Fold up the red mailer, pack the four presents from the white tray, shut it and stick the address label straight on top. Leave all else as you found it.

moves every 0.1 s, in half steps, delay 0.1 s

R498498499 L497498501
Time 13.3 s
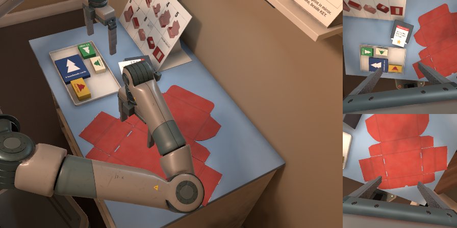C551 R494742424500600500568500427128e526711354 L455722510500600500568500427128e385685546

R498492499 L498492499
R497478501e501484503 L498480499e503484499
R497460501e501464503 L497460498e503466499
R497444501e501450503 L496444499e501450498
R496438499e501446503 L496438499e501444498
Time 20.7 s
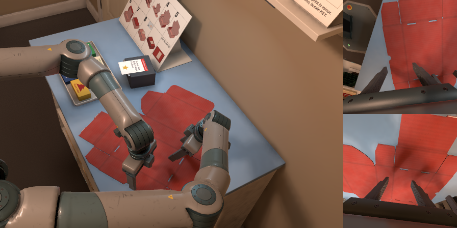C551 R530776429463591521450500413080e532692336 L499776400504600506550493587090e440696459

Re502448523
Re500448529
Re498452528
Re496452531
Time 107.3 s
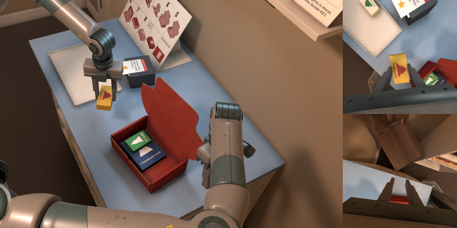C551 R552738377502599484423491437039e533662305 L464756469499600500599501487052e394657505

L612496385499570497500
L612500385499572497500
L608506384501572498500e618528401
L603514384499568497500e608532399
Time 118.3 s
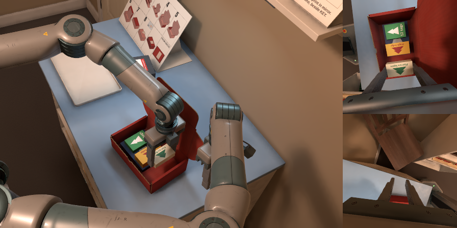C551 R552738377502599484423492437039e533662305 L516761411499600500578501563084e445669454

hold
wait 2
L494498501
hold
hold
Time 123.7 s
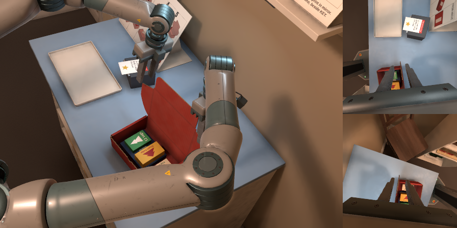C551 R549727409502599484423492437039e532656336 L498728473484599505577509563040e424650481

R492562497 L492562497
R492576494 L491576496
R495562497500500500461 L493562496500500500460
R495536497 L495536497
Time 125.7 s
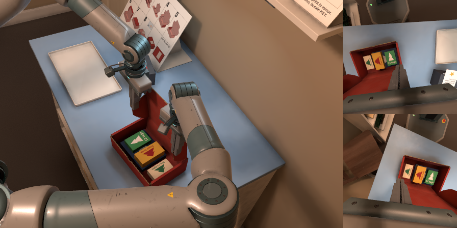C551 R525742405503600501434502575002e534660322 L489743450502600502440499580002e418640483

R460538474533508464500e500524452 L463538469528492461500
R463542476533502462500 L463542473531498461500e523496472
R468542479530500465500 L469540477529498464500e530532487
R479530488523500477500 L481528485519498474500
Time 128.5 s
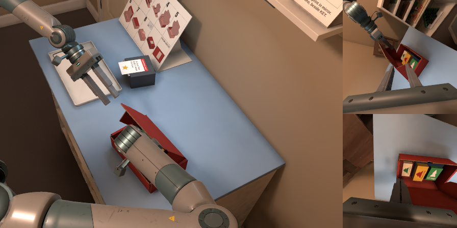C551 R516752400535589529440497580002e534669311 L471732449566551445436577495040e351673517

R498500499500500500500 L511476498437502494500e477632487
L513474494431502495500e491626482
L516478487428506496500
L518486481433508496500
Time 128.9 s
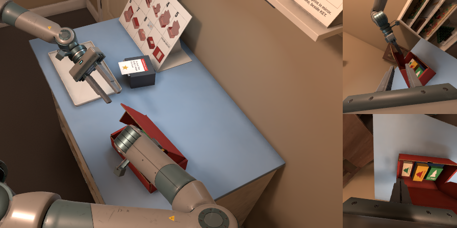C551 R516752400535589529440497580002e534669311 L473729449567528431438572469040e347693515

L515494481447508496500
L510496485463506497500e518580473
hold
hold
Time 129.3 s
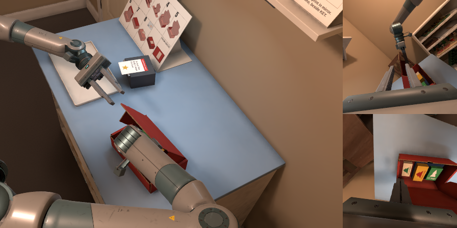C551 R516752400535589529440497580002e534669311 L476727447564503423437559450040e350711511

hold
hold
hold
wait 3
L499498497
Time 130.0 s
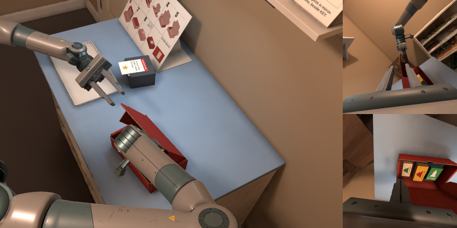C551 R516752400535589529440497580002e534669311 L476727446563500423437557448040e350713510

hold
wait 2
L520498473
L538498450
L540498447
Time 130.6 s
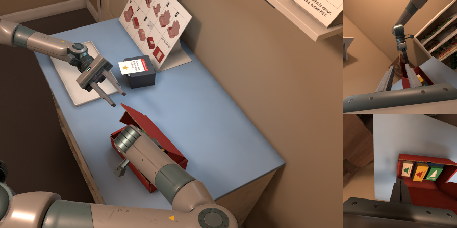C551 R516752400535589529440497580002e534669311 L478727444563500422437557448040e351714510

L526500464500500500460
hold
L502498494
L499498497
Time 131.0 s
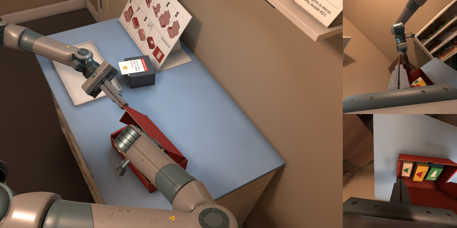C551 R516752400535589529440497580002e534669311 L483727438563500422437557448002e357715509

R498500499500500500514
hold
hold
hold
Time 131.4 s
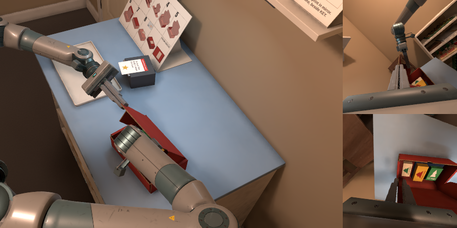C551 R516752400535589529440498580016e534669311 L483727438563500422436557448002e358715509

R497494498499500502500
R484470487491500513500
R474446473485498523500
R493448452496490528500e483458410
R523470436510480528500e468490342
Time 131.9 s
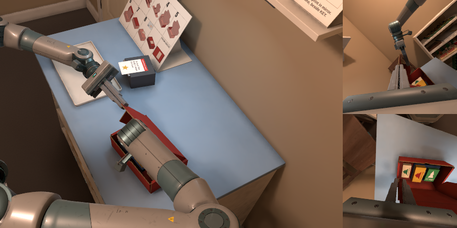C551 R513747397527593524440497580016e534665309 L483727438563500422436558448002e358715509

R545478439508462520500e465502350 L494504494510500488500
R553468456492442509500e476490420 L489510488524500470500
R551454477477424499500e492468487 L481520485540500450500
R548448489469416496500 L476532486551500433500
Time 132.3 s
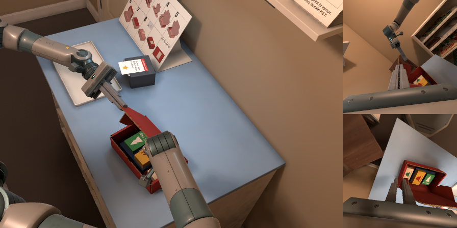C551 R521742388511595529423490563016e529663287 L482728437563501422443568454002e357716508

R539448499468410498500 L474542485561500423500
R524452518468408501500 L473550482569500414500
R503464535471406505500 L474556481573500407500
R481482554473404508500e519474630 L478560483573500407500
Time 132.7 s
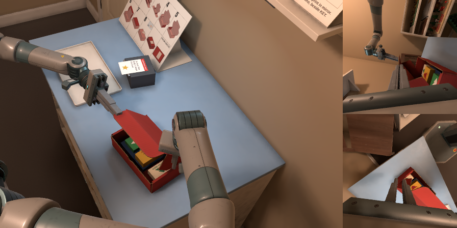C551 R528734389500599513401498515016e530657293 L478735434563500422482597486002e352727503

R464496562474404514500e515484640 L483562486573500407500
R457504565479404517500e509494645 L489562491572500409500
R454506566482414519540 L493564496572500409500
R454508566489432517540 L497562498571500410500
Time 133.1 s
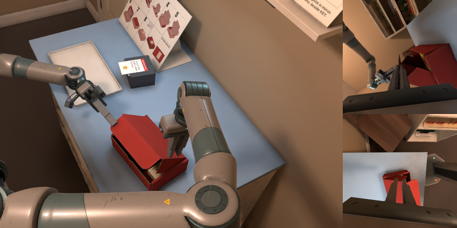C551 R522733399488599495409487460016e533653316 L475747432563500422535589528002e348741494

R454510563492454512540 L497554498560498424500
R453516560497476505540 L499532497538498453500
R453520557499492502540 L499512497
R451526556500498500533
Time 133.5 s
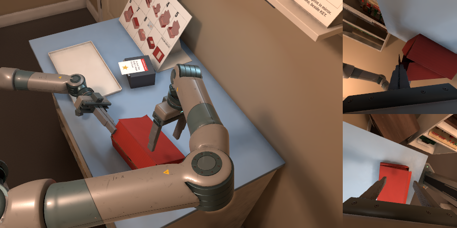C551 R514736411484598486424479439106e532655334 L475755432563500422564556552002e347751485

R452530555
R452532555e487514566
R456544541e490522556
R465568520e496534536
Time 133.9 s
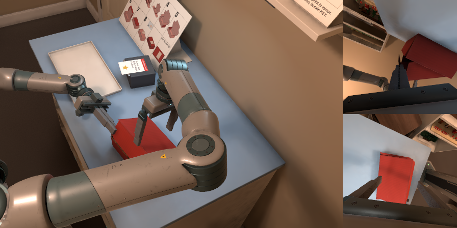C551 R506741420484598486424479438128e530657346 L475755432563500422565555553002e347751485

R475584498e502546516
R483580489
R488556490
R494530494
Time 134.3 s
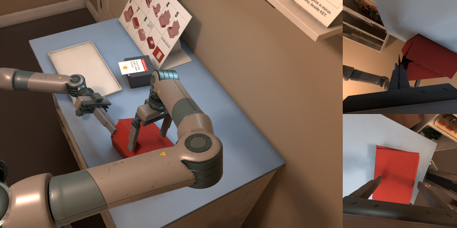C551 R502755421484598486424479438128e530663351 L475755432563500422565555553002e347751485

hold
hold
R499498497
hold
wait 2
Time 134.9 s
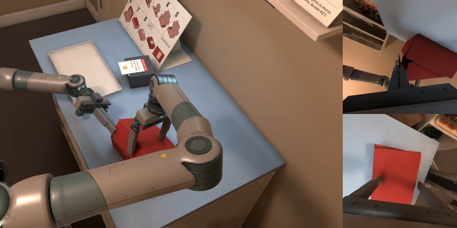C551 R502757421484598486424479438128e530666351 L475755432563500422565555553002e347751485

R499498497
hold
hold
R501498498
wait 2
R498498499500500500488
hold
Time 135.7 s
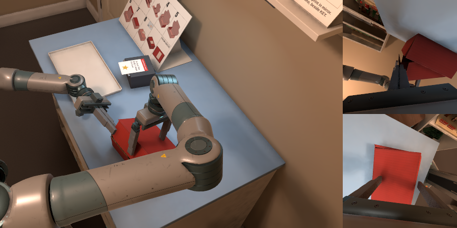C551 R502757421484598486424479438128e530666350 L475755432563500422565555553002e347751485

hold
hold
L498498499499500497515
L498498499499500497507
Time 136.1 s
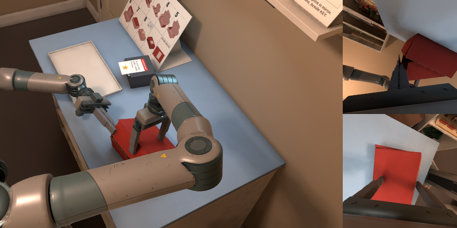C551 R502757421484598486424479438116e530666350 L475755432563500422565555553002e347751485

hold
R499500497
L496500502
L476500529
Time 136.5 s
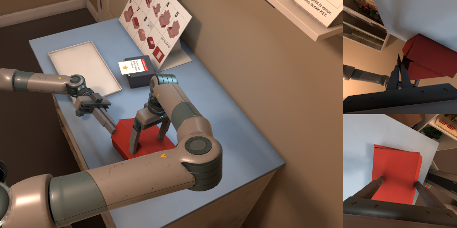C551 R502757421484598486424479438116e530666350 L475755432563499422565555552008e347752484

R499500497500500500503 L450500561
R499504497503500495500 L446494567
R500508500507500493492 L459484552
R500510500509500489500 L474476536
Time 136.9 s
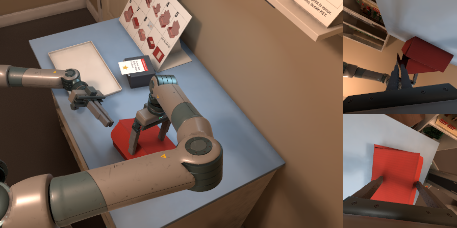C551 R502757420485598487424480438119e530666350 L468755441563500423565555553008e341750486

R500512500509500489494 L482474531
R502512501510500488500 L482472531498500503500
R502512501509500489494 L481472533493496510500
R501516498510500488500 L481474536479488532500e462456532
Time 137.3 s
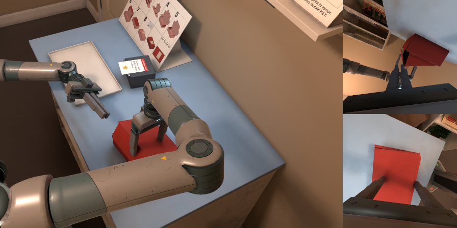C551 R502759421492599493423489437104e531665348 L464750447563500423564556552008e338746489

R498518496513500484500 L481476536462478557500
R496522495514500483500 L482480538448470571500
R496520495514500483500 L484484542440466576522
R496518495513500484500e499500502 L487490544435462572500
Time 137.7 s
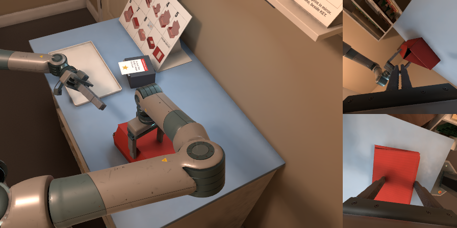C551 R502762421501600501422501437104e531665346 L461747454572505431535583543008e329737495

R495516497512500486503 L489494546432460570500
R497512498 L490498544430458566500
R498504499503498495505 L492500545428456562500
R499494497 L494502546426454557500
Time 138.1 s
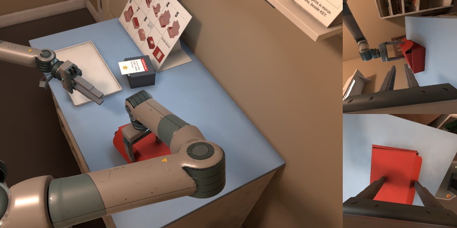C551 R502765420509599507423511438109e531665346 L459746462583513446489599507030e320724501

R494484494500500500503 L494504546424452553500
R474464478497500505500 L494504546422452549500
R448446456493500510500 L494504546421450546500
R425442439491500513500 L495502544420448541500
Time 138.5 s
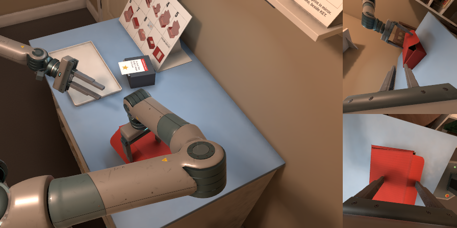C551 R499761418508600505423509437112e532663345 L459747470591520464464582456030e316712505

R418452432488500514500e499470487 L492502545419446535500
R432480440 L493504543418444530500
R449512457 L494504546417442527500
R471540476498500503500 L494506546418442522500
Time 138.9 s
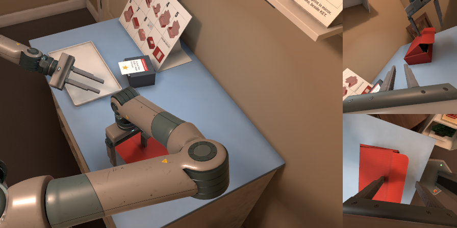C551 R487754408501600501422501437112e532658342 L457747478595527483473541413030e314706506

R487556487 L495506544417440517500
R494558494 L495504544417438510500
R498550496 L495502544417436505500
R499536497 L494502546418436501500e502552479
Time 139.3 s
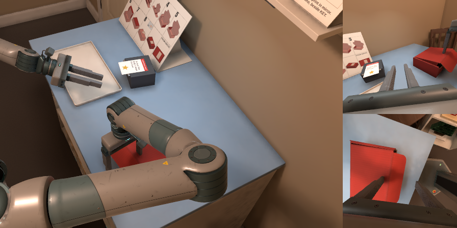C551 R484762406500600500422500437111e532664343 L457748486595532500501497400030e312710504

L495504544418436496500
R501482498e498486499 L495504544422434491500
R504442498e497454491 L495504544422432487500
R522406495 L494502546423432483500
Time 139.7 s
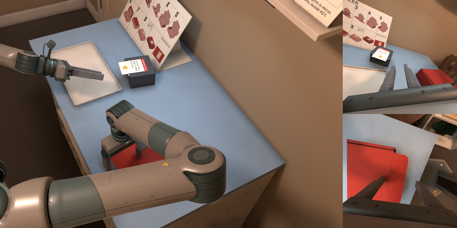C551 R484764406501600500422500437112e532666344 L456750495590537522540446426030e312720500

R544394491 L492500545424430476500
R578412487 L494502546428430471500e536590449
R606440484500500500460 L495504544432430469500e545594443
R626460483500500500460 L496504543439434469500e547588443
